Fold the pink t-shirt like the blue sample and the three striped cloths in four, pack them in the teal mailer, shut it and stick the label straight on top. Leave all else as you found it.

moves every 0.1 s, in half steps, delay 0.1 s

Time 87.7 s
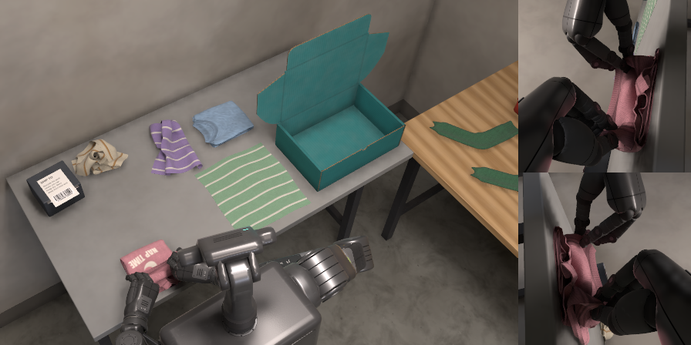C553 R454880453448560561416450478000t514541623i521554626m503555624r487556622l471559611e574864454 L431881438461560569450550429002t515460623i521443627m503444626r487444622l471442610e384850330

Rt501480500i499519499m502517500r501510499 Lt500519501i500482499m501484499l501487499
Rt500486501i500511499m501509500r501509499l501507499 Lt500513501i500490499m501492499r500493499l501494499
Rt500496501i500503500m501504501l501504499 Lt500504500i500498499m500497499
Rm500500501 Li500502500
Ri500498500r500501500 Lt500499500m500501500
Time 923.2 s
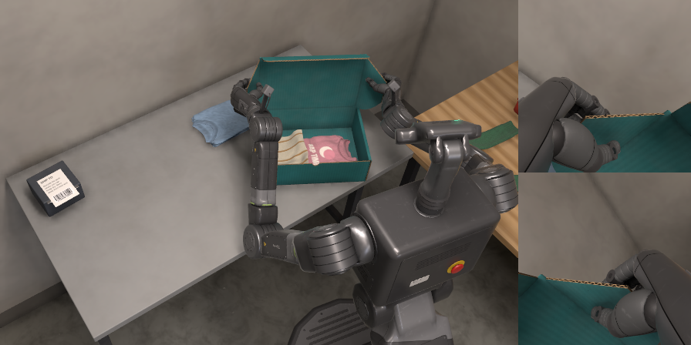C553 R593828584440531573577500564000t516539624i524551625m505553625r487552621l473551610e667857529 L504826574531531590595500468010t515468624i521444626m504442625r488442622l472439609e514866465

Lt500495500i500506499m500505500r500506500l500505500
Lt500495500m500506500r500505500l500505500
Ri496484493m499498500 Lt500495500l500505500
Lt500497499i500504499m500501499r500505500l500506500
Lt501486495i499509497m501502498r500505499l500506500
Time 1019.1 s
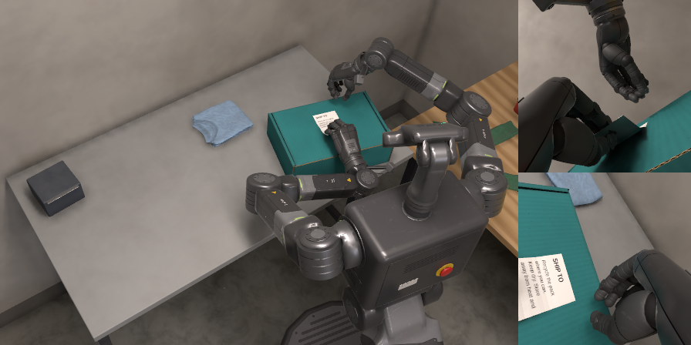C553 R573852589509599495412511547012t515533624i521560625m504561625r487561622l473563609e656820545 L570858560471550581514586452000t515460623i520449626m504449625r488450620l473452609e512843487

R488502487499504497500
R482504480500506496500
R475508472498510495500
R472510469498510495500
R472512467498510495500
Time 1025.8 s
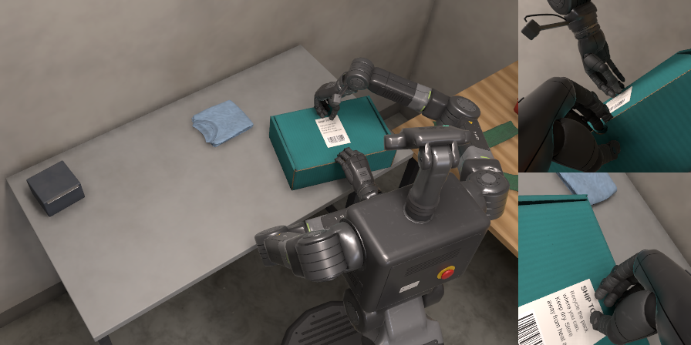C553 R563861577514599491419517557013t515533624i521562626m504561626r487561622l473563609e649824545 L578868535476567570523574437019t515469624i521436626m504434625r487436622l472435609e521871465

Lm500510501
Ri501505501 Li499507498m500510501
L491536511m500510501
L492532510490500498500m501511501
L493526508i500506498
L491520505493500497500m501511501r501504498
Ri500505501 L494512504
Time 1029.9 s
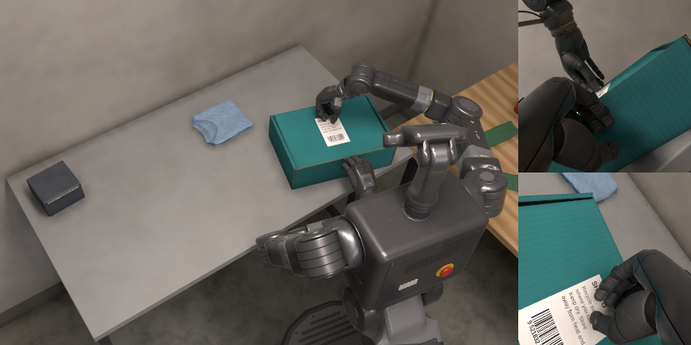C553 R564861573513599490421517559012t515533624i521560625m504561625r487561622l473563609e652825545 L584875534482571569518571432016t515469624i521438625m504439625r488437622l472435609e522873462

hold
Lm500497501
Rm499500500
Lm500496501
Ri500502500
Lm500495502
R502506496i501502501 L498500504
R502506494 L498500506m500495502
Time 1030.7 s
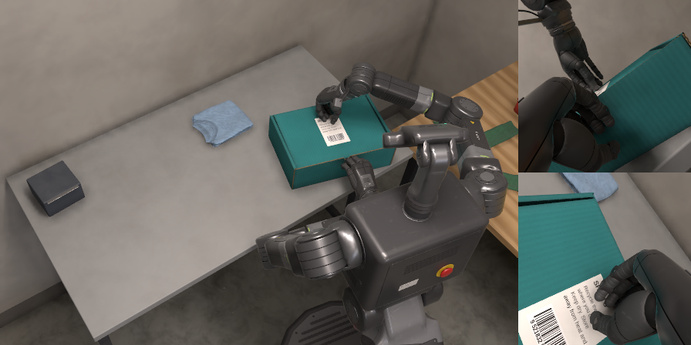C553 R564861573513599490421516559012t515533624i521560625m503560625r487561622l473563609e652825545 L584876534482571569518571432016t515469624i521438625m504438625r488437622l472435609e522873462

R501506492i501502501
R503506488m501500500 L497498507
R504506484499498497500i500503501 L495498511
R505506483 L495498513500498500500
R505506483 L495498511
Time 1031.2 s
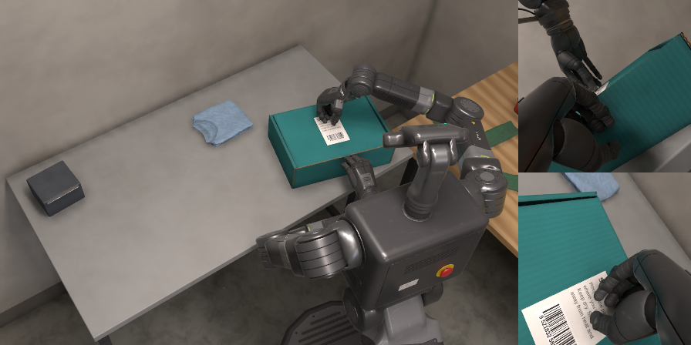C553 R565861571513599491420516558012t515533624i521560625m504561625r487561622l473563609e653825545 L584876536482571569518571432017t515469624i521438625m504437626r488437622l472435609e522873463

R506508481 L496498509
R506508481498498499500 L494498509
R506508481 L494498509500498500500
R506508481 L495498511
R506508481499498497500 L495498511
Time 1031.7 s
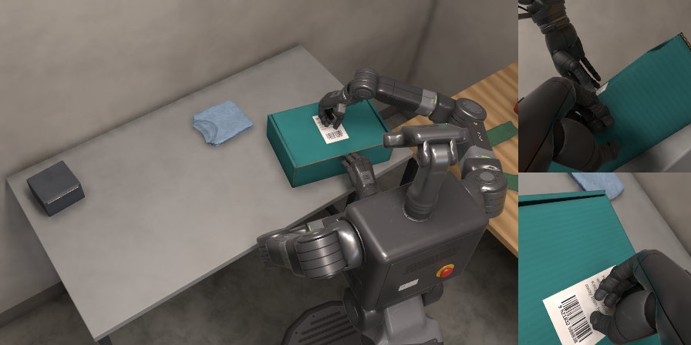C553 R566861568513599491420516558012t515533624i521561625m504561625r487561622l473563609e655826544 L584876538481570568518571432017t515469624i521438625m504438625r488437622l472435609e523873463

R506508481 L495498511m499496501
R506508481499498497500 L494498509499498497500
R506508481 L494498509
R508508481499498497500 L494498509500498500500
R508508481 L496500509500498500500m500495501
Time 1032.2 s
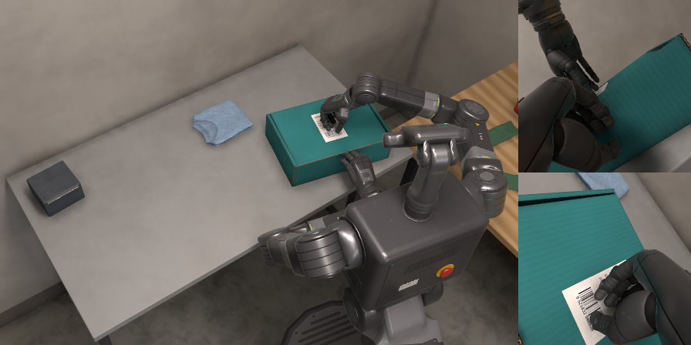C553 R568862563514599491419516557013t515533624i521561625m504561625r487561622l473563609e657826544 L584876540481571568520571432017t515469624i521438625m504438625r488437622l472435609e524872464

R505508483 L497498507
R505508483498498499500 L497498507
R506508481 L496498509500498500500
R508508481499498497500i500502501e509496499 L496498509
R507508483 L497498507
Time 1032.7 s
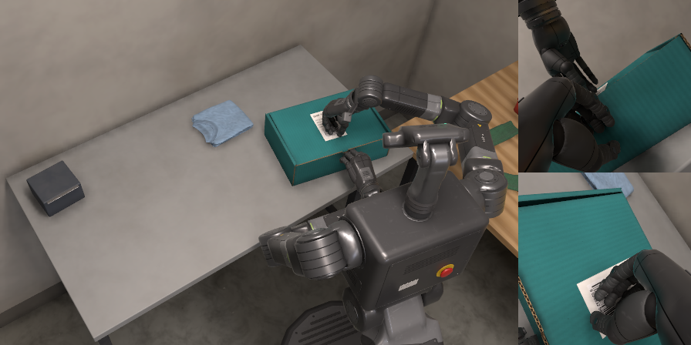C553 R569862560513599491419516556012t515533624i521560625m504561625r487561622l473563609e659826543 L584876541480570568520571433017t515469624i521438625m504437625r488437622l472435609e525872465

R505508487 L495498507
R503510488
Lm500495502
R502508494 L496500505498498499500
R502508494
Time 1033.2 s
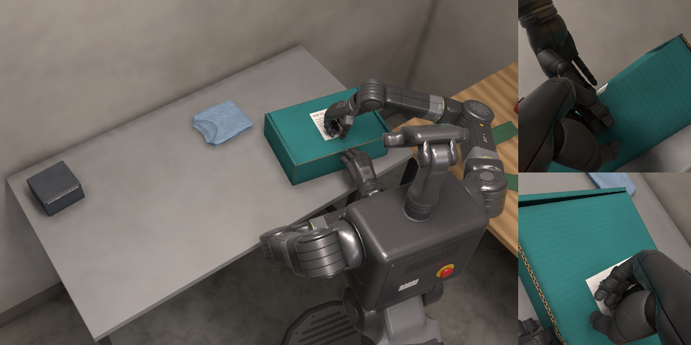C553 R570862558514599491418516556013t515533624i521561626m504561625r487561622l473563609e660826543 L584876542480570568521571433016t515469624i521438625m504438625r488437622l472435609e525872465

Ri500501500
hold
Ri501501500 Lm500495502
L495498502
R499500497498498499500 L496496498
R499488497 L497492492
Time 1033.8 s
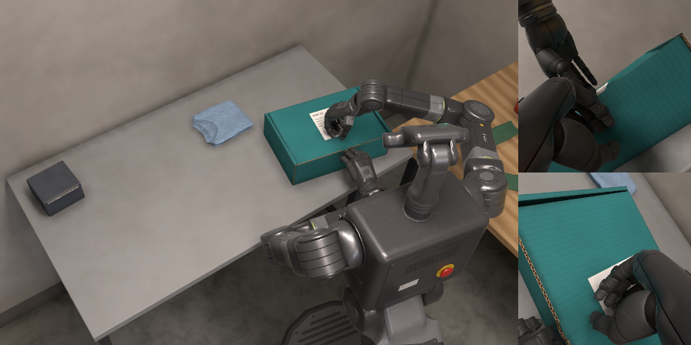C553 R570862558514599491418516555012t515533624i521560625m504561625r487561622l473563609e660826543 L584876542479571568521571433017t515469624i521438625m504437626r488437622l472435609e525872465

R499472497501500503500 L498484484498498499500e498498504
R499458497503500503500i499500500 L499480476m500498500
R499458497503500503500 L500482474498498499500m500503499
R501468498 L500486478498498499500m500504498
R499482497i500499500
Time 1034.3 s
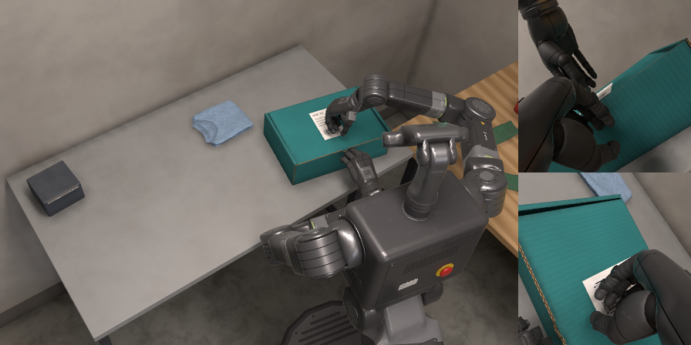C553 R570855558512599492418514555013t515533624i521561626m504561625r487561622l473563609e661823544 L583873538479572566522570432018t515469624i521438625m504435626r488437622l472435609e525873465

hold
R499498497 Lm500501500
hold
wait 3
L500496496
hold
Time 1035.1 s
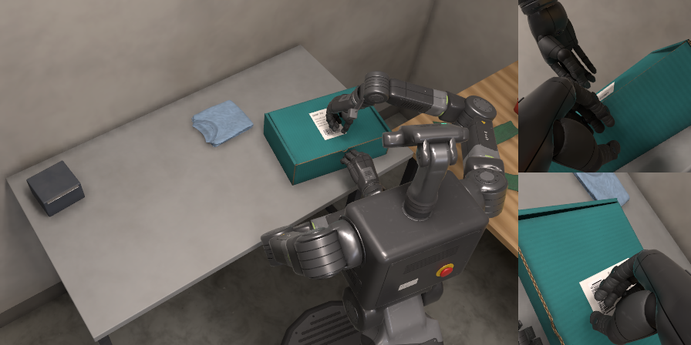C553 R570854558512599492418514555012t515533624i521561626m504561625r487561622l473563609e661823544 L584872537478572566523569432017t515469624i521438625m504437625r488437622l472435609e526873465

hold
hold
R502492501502500501500t500497500i500503500m500503500r500503500l500503500 L497494497t500503500i500497500m500497500r500497500l500497500
R507486503t500491500i500509500m500509500r500509500l500509500 L496486494498500499500t500508500i500491500m500491500r500492500l500492500
R516476509503498503500t500486500i500514500m500514500r500511500l500513500 L493474491494502498500t500513500i500486500m500486500r500488500l500487500
R522466515t500483500i500516500m500517500r500512500l500516500 L493462486493502497500t500516500i500483500m500484500r500484500l501487500
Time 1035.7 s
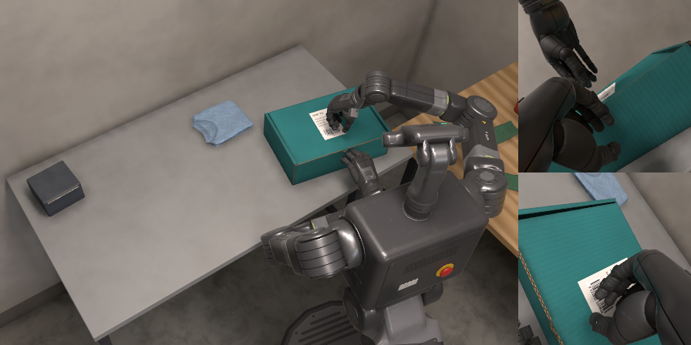C553 R571853559511599493418513555024t515528624i521566626m504567625r487567622l473569609e662822544 L583871536479573565523569431028t515474624i521432625m504431625r488431622l472429609e525872465

R532454522502498505500t500482500i500517500m500517500r500514500l500517500 L487452484490504498500t500518500i500483500m500483500r500482500l500483499e492490514
R541446527504498506500t500482500i500517500m500517500r500516500l501513499 L482442482490504498500t500518500i500483500m500483500r500483500l500484498e491486518
R548446530506498507500t500482500i500517500m500517500r500519500l501511497 L475440481491504496500t500518500i500483500m500483500r500482500l500485496e487484516
R550450531506500507500t500483500i500514500m500517500r500521500l500510496 L471440482491504496500t500517499i500486500m500483500r500486500l500487495
R555452529504504506500t500485499i500514499m500515500r500518500l498515493 L459444490493504497500t500513498i500491499m500487500r500487500l500491496
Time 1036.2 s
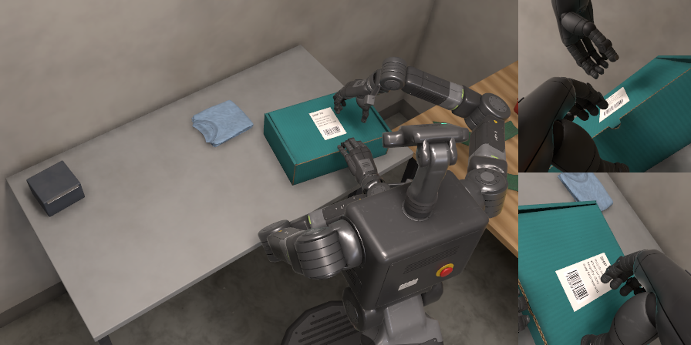C553 R582841566506600497416507554086t515496625i521597626m504597625r487597622l474593608e672818542 L579857532483579559522562424090t515505625i521401626m504401626r488401622l473402606e523869468

R563452526503506508500i500509498 L448442500494506500500i500494498l499494497
R569456522506508507500r500504499 L436444513494506498500
R573460517506510507500 L426446522494506498500
R571464512504512506500 L420452526496504498500e439468501
R569468511504512506500 L418458527496504498500
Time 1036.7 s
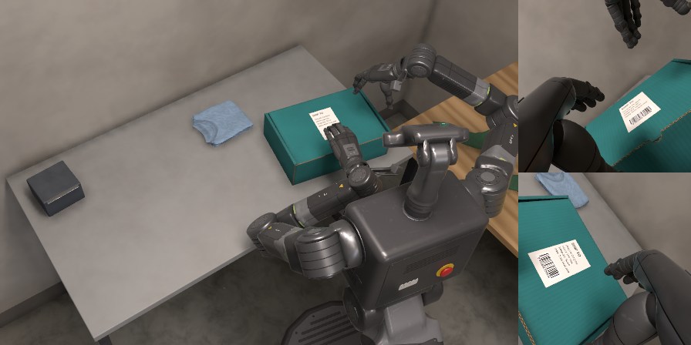C553 R599831572500600501420499560096t515488623i521603625m504606625r487607621l472603603e686814536 L564845536487582556519557420096t515512623i521395624m504394626r488393622l472396602e512864470

R559476509504510506500 L420468521496504498500
R550480510505508504500 L420476517
R543484511503506503500 L422482511498502499500
R541486510503506503500 L423484509498502499500
R541488510503506503500 L422488507498502499500e443478464
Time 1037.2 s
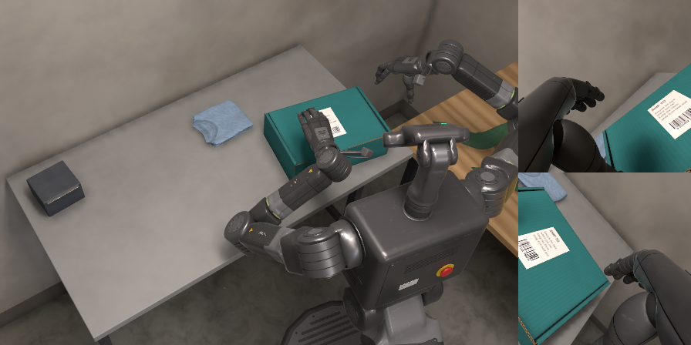C553 R610827574496600504424495565096t515488623i521603625m504606625r487607621l472603603e697813529 L546839540489584554517555418096t515512623i521395624m504394626r488393622l472396602e498859464

R539488510505506504500e535488471 L419488508497502501500
R537488509503506503500 L418488505496502500500
R536488508503506503500 L416488505496502498500
R533490509503506503500 L415490502
R531490508503504503500 L415492502498502499500
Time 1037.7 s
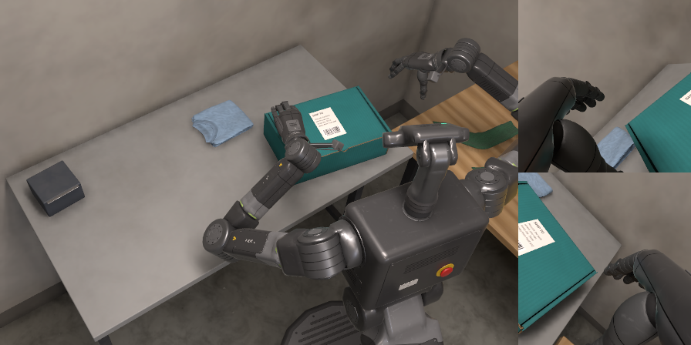C553 R621824577493599507428490569096t515488623i521603625m504606625r487607621l472603603e704810523 L525837543490585551516552416096t515512623i521395624m504394626r488393622l472396602e485853454

R529492508503504503500 L412494499
R526492506 L410494498498500499500
R520494504504504502500 L413494497498500499500
R516494504 L416494498
R512496503502502501500 L426496496
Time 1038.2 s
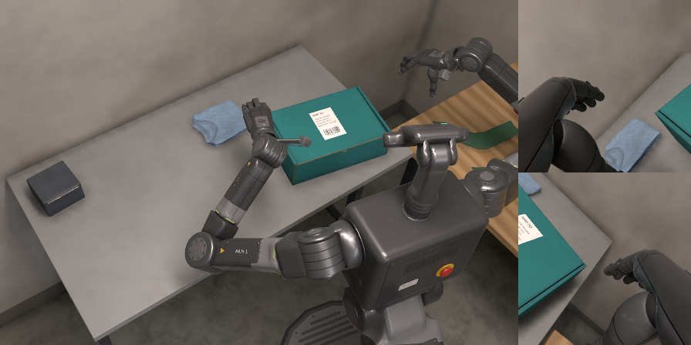C553 R627823579491599510431487571096t515488623i521603625m504606625r487607621l472603603e708809518 L504836543491586550515550415096t515512623i521395624m504394626r488393622l472396602e475847441

R508496501 L439498495
R504498500 L457498495500500500500
R502498501 L473498498
hold
L496500498
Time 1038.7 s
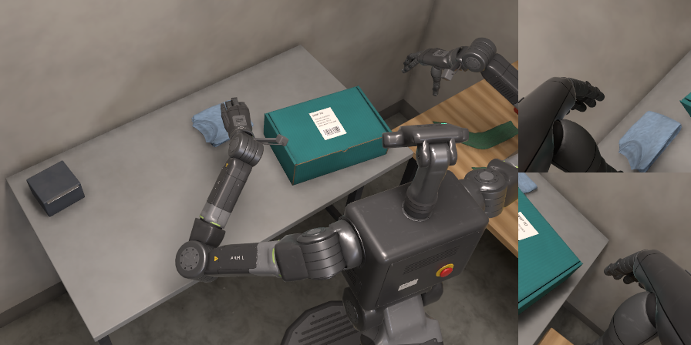C553 R628823580491599510431487571096t515488623i521603625m504606625r487607621l472603603e708809518 L494836543491586550515550415096t515512623i521395624m504394626r488393622l472396602e472845436

hold
hold
hold
hold
hold
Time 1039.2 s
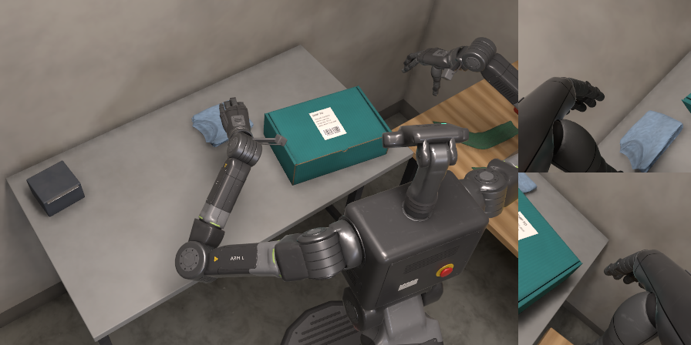C553 R628823580491599510431487571096t515488623i521603625m504606625r487607621l472603603e708809518 L494836543491586550515550415096t515512623i521395624m504394626r488393622l472396602e473845436

hold
hold
hold
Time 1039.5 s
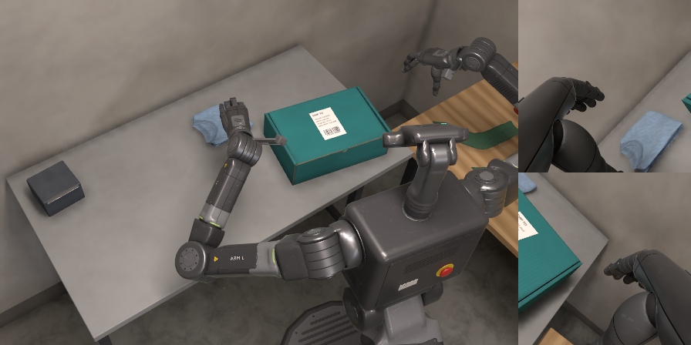C553 R628823580491599510431487571096t515488623i521603625m504606625r487607621l472603603e708809518 L494836543491586549515550415096t515512623i521395624m504394626r488393622l472396602e473845436

hold
hold
hold
hold
hold
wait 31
done
